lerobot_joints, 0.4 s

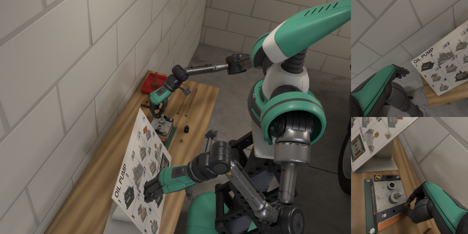R joints 24 43 -36 109 45 -63 7, 468 -146 86, -1 0 -100, 83 56 -1, 0, tips 13 36 123, 16 59 124, 6 44 68, -9 40 61, -21 40 55. L joints 2 57 41 118 66 -101 4, 373 465 342, 0 0 -100, -100 0 0, 96, tips 15 12 123, 21 -106 124, 4 -106 125, -13 -107 122, -28 -104 102. Torso joints 370. Base. Camera 390 1023 1132, 0 -74 -67, -99 -9 11
{"right_j1.pos": 24.3, "right_j2.pos": 43.4, "right_j3.pos": -36.3, "right_j4.pos": 109.2, "right_j5.pos": 44.7, "right_j6.pos": -63.1, "right_j7.pos": 6.7, "right_grip.pos": 0, "right_thumb_x.pos": 13.0, "right_thumb_y.pos": 36.0, "right_thumb_z.pos": 123.2, "right_index_x.pos": 16.0, "right_index_y.pos": 59.0, "right_index_z.pos": 123.9, "right_middle_x.pos": 6.1, "right_middle_y.pos": 43.7, "right_middle_z.pos": 68.3, "right_ring_x.pos": -9.4, "right_ring_y.pos": 40.0, "right_ring_z.pos": 60.8, "right_little_x.pos": -20.5, "right_little_y.pos": 39.6, "right_little_z.pos": 55.1, "left_j1.pos": 1.7, "left_j2.pos": 56.6, "left_j3.pos": 41.1, "left_j4.pos": 117.7, "left_j5.pos": 66.2, "left_j6.pos": -101.2, "left_j7.pos": 3.9, "left_grip.pos": 100, "left_thumb_x.pos": 15.0, "left_thumb_y.pos": 12.0, "left_thumb_z.pos": 123.1, "left_index_x.pos": 21.1, "left_index_y.pos": -105.6, "left_index_z.pos": 124.2, "left_middle_x.pos": 4.0, "left_middle_y.pos": -106.2, "left_middle_z.pos": 125.3, "left_ring_x.pos": -12.6, "left_ring_y.pos": -106.9, "left_ring_z.pos": 121.5, "left_little_x.pos": -28.1, "left_little_y.pos": -104.4, "left_little_z.pos": 102.2, "t1.pos": 370.1, "forward.pos": 0.0, "left.pos": 0.0, "turn_left.pos": 0.0}

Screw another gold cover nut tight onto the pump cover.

{"right_j1.pos": 20.8, "right_j2.pos": 26.8, "right_j3.pos": -37.1, "right_j4.pos": 111.5, "right_j5.pos": 2.0, "right_j6.pos": -90.3, "right_j7.pos": 58.8, "right_grip.pos": 0, "right_thumb_x.pos": 16.4, "right_thumb_y.pos": 49.2, "right_thumb_z.pos": 119.2, "right_index_x.pos": 17.8, "right_index_y.pos": 47.9, "right_index_z.pos": 119.9, "right_middle_x.pos": 6.1, "right_middle_y.pos": 43.8, "right_middle_z.pos": 64.4, "right_ring_x.pos": -10.4, "right_ring_y.pos": 40.0, "right_ring_z.pos": 57.8, "right_little_x.pos": -20.5, "right_little_y.pos": 39.6, "right_little_z.pos": 53.1, "left_j1.pos": 1.7, "left_j2.pos": 56.7, "left_j3.pos": 40.9, "left_j4.pos": 117.5, "left_j5.pos": 66.1, "left_j6.pos": -101.1, "left_j7.pos": 3.9, "left_grip.pos": 100, "left_thumb_x.pos": 15.0, "left_thumb_y.pos": 12.0, "left_thumb_z.pos": 123.1, "left_index_x.pos": 21.1, "left_index_y.pos": -105.6, "left_index_z.pos": 124.2, "left_middle_x.pos": 4.0, "left_middle_y.pos": -106.2, "left_middle_z.pos": 125.3, "left_ring_x.pos": -12.6, "left_ring_y.pos": -106.9, "left_ring_z.pos": 121.5, "left_little_x.pos": -28.2, "left_little_y.pos": -104.4, "left_little_z.pos": 102.2, "t1.pos": 370.0, "forward.pos": 0.0, "left.pos": 0.0, "turn_left.pos": 0.0}
